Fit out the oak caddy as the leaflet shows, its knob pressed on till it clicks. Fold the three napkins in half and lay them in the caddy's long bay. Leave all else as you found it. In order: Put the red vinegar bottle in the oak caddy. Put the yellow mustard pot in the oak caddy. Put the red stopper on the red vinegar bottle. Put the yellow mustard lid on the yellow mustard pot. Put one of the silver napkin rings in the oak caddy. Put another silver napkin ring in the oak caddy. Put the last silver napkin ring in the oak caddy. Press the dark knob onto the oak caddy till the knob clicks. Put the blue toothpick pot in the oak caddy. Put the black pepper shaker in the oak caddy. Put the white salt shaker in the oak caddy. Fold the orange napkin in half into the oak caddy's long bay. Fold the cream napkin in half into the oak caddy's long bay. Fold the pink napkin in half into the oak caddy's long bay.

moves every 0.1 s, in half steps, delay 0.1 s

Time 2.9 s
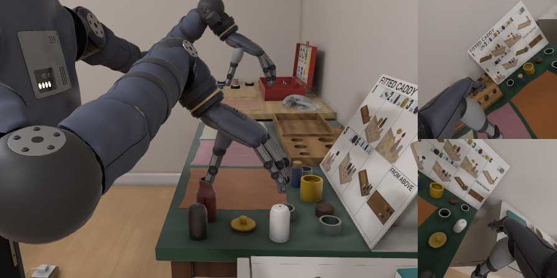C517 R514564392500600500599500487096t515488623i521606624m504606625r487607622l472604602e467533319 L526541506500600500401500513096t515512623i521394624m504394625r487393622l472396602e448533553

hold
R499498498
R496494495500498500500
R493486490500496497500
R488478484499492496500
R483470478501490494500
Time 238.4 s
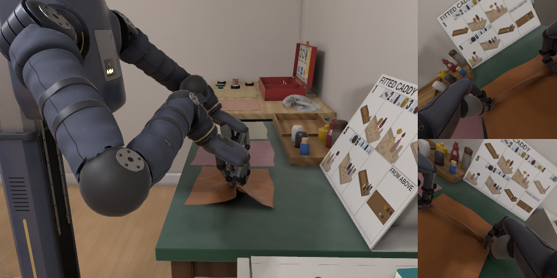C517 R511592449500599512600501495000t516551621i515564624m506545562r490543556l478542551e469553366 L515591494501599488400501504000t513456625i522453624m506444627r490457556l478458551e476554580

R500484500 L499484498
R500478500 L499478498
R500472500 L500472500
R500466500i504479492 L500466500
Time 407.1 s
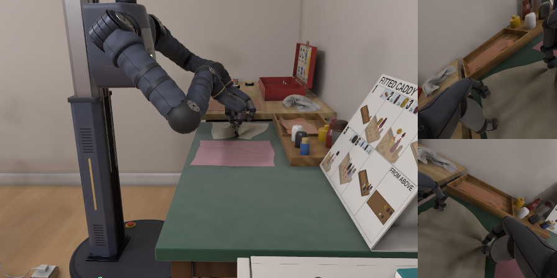C517 R521591583503598521599500487000t514539623i517553625m507545563r490543556l478542551e481562498 L528595625499599488401501513053t515488624i524420625m506420625r490459566l478461559e470543707

L498508501t501488499i500507500m500506499r500500498l501499498
L497508500t500497500i500502500m500502500r500501500l501500500
L497506500t500502500i500498500m500499500
L499506498
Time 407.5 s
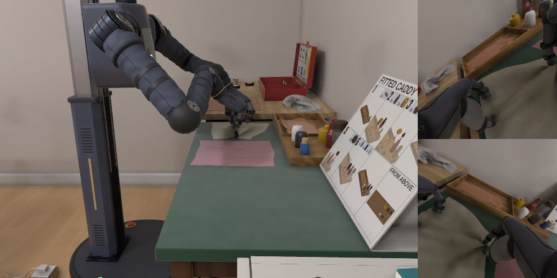C517 R521591583503598521599500487000t514539623i517553625m507545563r490543556l478542551e481562498 L528597625499599488401500513042t515481624i524424625m506424625r490460565l479461558e469544707

L500506500r500500501l500500501
Lm500499500
L498502501
hold
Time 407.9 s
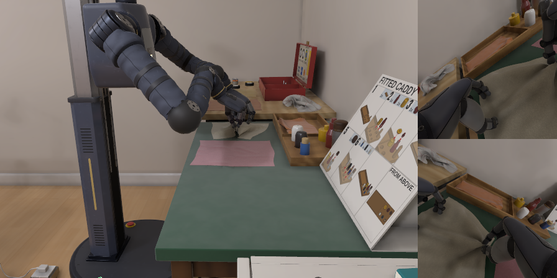C517 R521591583503598521599500487000t514539623i517553625m507545563r490543556l478542551e481562498 L528598625499599488401501513049t515485624i524421625m506421625r490460566l479461560e469544707

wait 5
L500504500
L502506499
L499506498
L499506498
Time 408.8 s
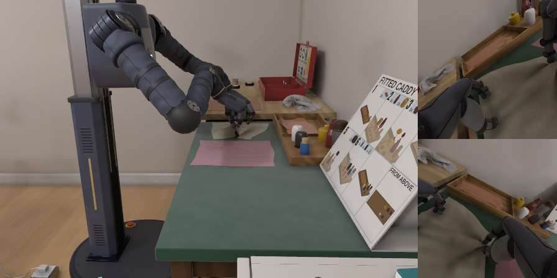C517 R521591583503598521599500487000t514539623i517553625m507545563r490543556l478542551e481562498 L528599625499599488401501513049t515485624i524421625m506421625r490460566l479461560e469544707

hold
L500506500m500499501
hold
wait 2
Lm500498501
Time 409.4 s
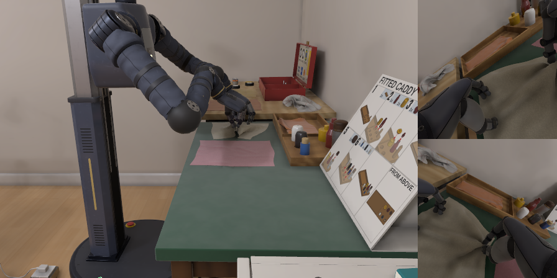C517 R521591583503598521599500487000t514539623i517553624m507545563r490543556l478542551e481562498 L528599625500599488401501513049t515486624i524421625m506422625r490460566l479461560e469545707

hold
hold
Lt501500500m500497501
hold
hold
hold
hold
Lm501496502
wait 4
Lm500495501
hold
hold
hold
L500508500t499500500m500495502
hold
Lt500498500i500502500m500498501
Lt500490500i500510500m500509500
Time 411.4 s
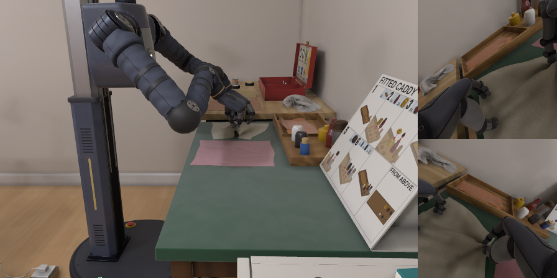C517 R521591583503598521599500487000t513539623i517552624m507545563r490543556l478542551e481562498 L528599625500599488401502513049t515486624i524421625m506421625r490460566l479461560e469545707

Lt501491499i500504499m500504499r500500499l500500499
Lt502477495i499509498m500511497r500500497l501499498
Lt503465489i498514496m500517494l501500497
Lt504466489i498515497m500516496r500500497l501499497
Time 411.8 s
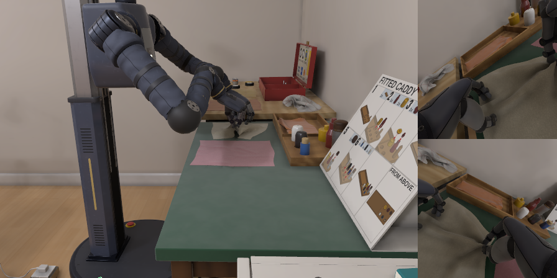C517 R521591583503598521599500487000t513539623i517552624m507545563r490543556l478542551e481562498 L528599625499599488401501513027t516472622i523430624m506429623r490460565l479461558e469545707

Li499512497m499513497r500500497
R500498500 L500502500t500498501i500505500m500505501r500500497l501500498
L499506498t499504503i501503500m500501501r500500497l500500498
L497510500t499508504i501501501m500499502r500500497l500500498
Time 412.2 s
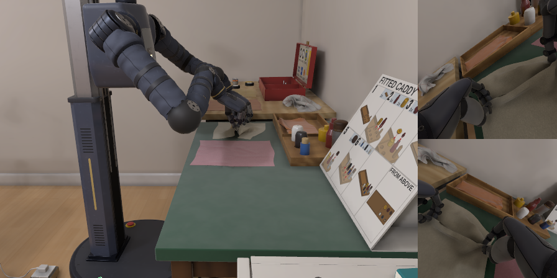C517 R521591583503598521599500487000t513539623i517552624m507545563r490543556l478542551e481562498 L528600625500599488401501513000t517454618i522439623m506441622r490460561l479460555e469545707

Lt499508504m500499502l500500498
Lt499506503r500499497l500499498
Lt499505502i500499501m500498503r500499498
L497508500r500498499l500499499
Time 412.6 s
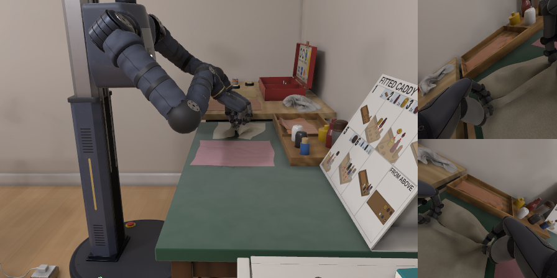C517 R521591583503598521599500487000t513539623i517552624m507545563r490543556l478542551e481562498 L528600625500599488401502513004t516459621i523441624m506442622r490460558l478460553e468545707

Lt499506502i500498501r500499501l500500501
L496510501t499506502m500497502r500499502l500500502
Lr500500503l501501503
Lr500501503l501501503
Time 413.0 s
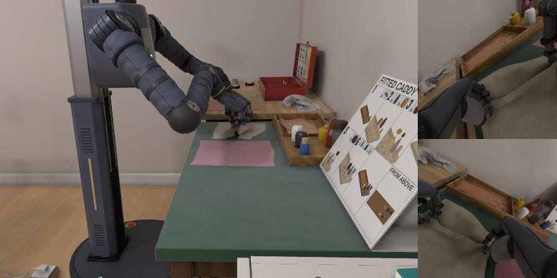C517 R521591583503598521599500487000t513539623i517552624m507545563r490543556l478542551e481562498 L528600625500599488401502513006t516461622i523440624m506442623r490458559l478459554e469545707

L496508501t500496499i500503499m500501500
Lt501485494i499509497m500507498l500499500
L497506500t503475488i498515495m500512495r500499498l500499498
Lr500500497
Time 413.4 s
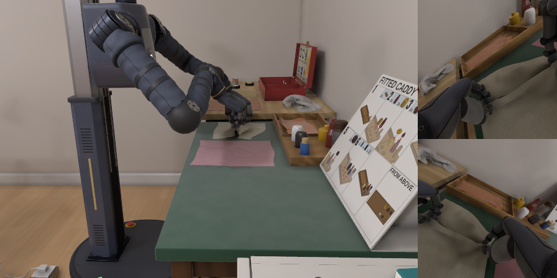C517 R521591583503598521599500487000t513539623i517552624m507545563r490543556l478542551e481562498 L528600625500599488401501513000t516457621i523443623m506442622r490459561l479460555e469545707

Lt503478488i498513495m499512495r500500497l500499498
Lt503477488r500499497l500499498
Lt503476488i498514495m499512495l500499498
hold
